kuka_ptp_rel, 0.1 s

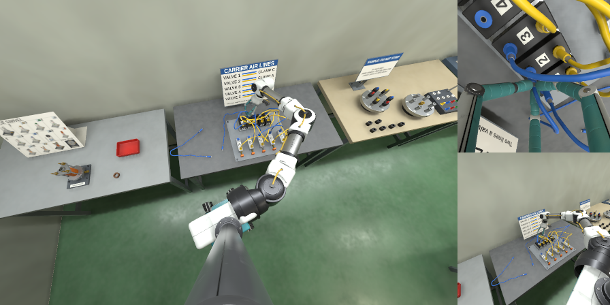R joints 82 63 -96 72 107 -70 -95, 592 -499 110, 7 28 -96, -17 95 27, 2, tips 0 -8 199, 6 6 199, -5 5 199. Torso joints 497. Base. Head -28 69. Camera 24 -36 1136, 32 -16 -93, -46 -89 0

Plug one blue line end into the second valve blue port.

PTP_REL {A1 -0.15, A2 -0.10, A3 -0.01, A4 -0.05, A5 0.00, A6 0.16, A7 0.00}
GRIP(20.0)
